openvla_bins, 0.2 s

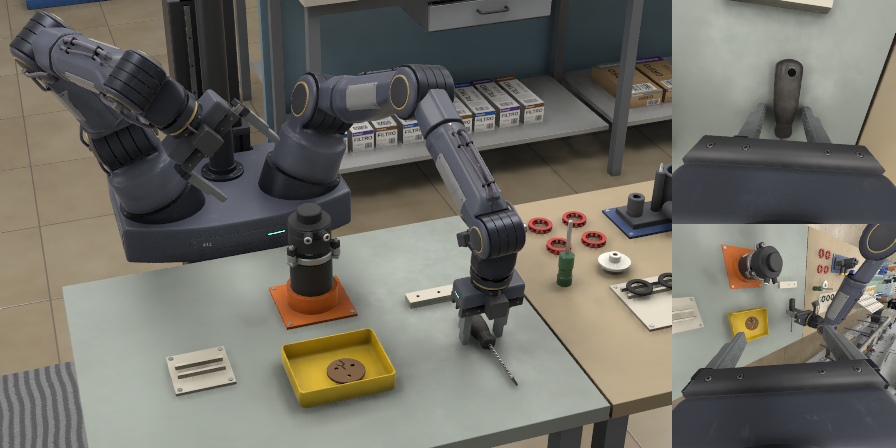R -139 -90 1660, 64 49 59, 67 -73 -12, 110. L 247 185 1864, -3 76 65, 95 -18 26, 52. Base. Camera 1146, -2 -85 -52

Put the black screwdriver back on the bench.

128 128 128 128 128 128 255 128 126 126 128 128 128 120 128 128 128
